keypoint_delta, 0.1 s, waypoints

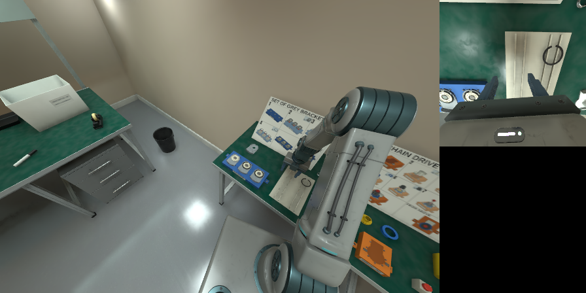R 378 697 411, -1 100 0, 82 1 -57, 65. Base. Camera 768, 0 76 65, 100 0 0

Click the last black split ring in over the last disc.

R527500487500501501500500500 B500500500
